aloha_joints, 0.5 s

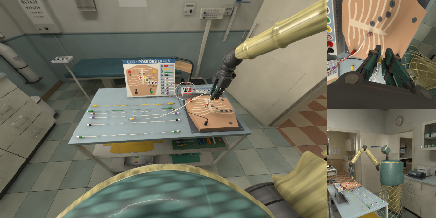R joints 161 33 -2 119 -40 -46 -69, 603 -395 1017, 0 4 -100, -100 7 0, 14. Torso joints 607. Base. Head -8 47. Camera 129 -11 1455, 68 -9 -73, -14 -99 0
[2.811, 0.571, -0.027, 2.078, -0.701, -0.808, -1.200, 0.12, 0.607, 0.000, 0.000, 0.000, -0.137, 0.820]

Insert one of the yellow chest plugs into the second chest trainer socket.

[2.821, 0.789, -0.138, 1.858, -0.410, -0.928, -1.637, 0.07, 0.607, 0.000, 0.000, 0.001, -0.138, 0.820]
